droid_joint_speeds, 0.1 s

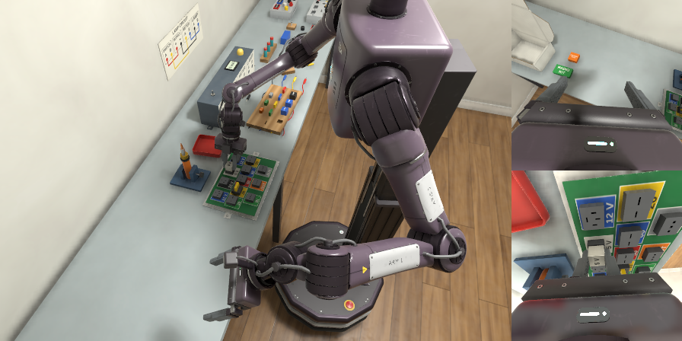R joints 25 31 -49 76 -58 -32 23, 450 -123 47, 8 28 -96, -96 26 0, 27. L joints -34 25 53 126 -65 -26 -121, 396 455 323, 75 2 -66, 4 -100 1, 110. Torso joints 919. Base. Camera 269 721 1051, 6 -63 -77, -100 -6 -3

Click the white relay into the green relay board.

[0.00, 0.00, 0.00, 0.00, 0.00, 0.00, 0.00, 0.66, 0.00, 0.00, 0.00, 0.00, 0.00, 0.00, 0.00, 0.00, 0.000, 0.000, 0.000, 0.00]
